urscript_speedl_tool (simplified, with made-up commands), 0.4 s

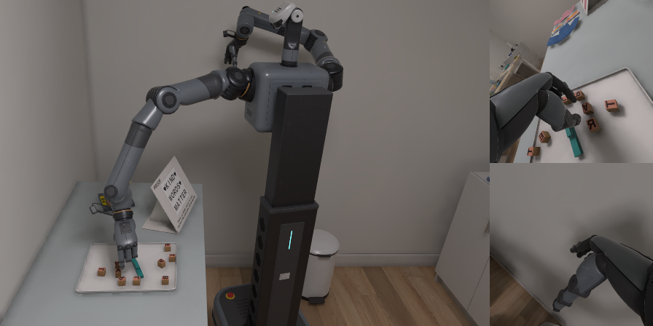R -30 408 1979, 0 100 0, -32 0 95, 96, tips 17 -13 122, 29 106 123, 6 107 125, -18 107 121. L -327 899 1092, 0 100 0, -43 0 90, 13, tips 16 -26 124, 25 -67 125, 6 -44 75, -13 -41 67. Base. Camera 959, 4 42 91, 100 -8 0

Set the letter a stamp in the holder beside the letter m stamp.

right: speedl(in_tool([0.000, 0.000, 0.000, 0.00, 0.00, 0.00]), a=5)
right: rq_move(0)
right: set_thumb([0.000, 0.000, 0.000])
right: set_index([0.000, 0.000, 0.000])
right: set_middle([0.000, 0.000, 0.000])
right: set_ring([0.000, 0.000, 0.000])
left: speedl(in_tool([0.028, -0.012, 0.059, 0.00, 0.00, 0.00]), a=5)
left: rq_move(228)
left: set_thumb([-0.002, -0.006, 0.000])
left: set_index([-0.003, 0.010, 0.000])
left: set_middle([0.000, 0.000, 0.000])
left: set_ring([0.000, 0.000, 0.000])
set_base([0.000, 0.000, 0.000])
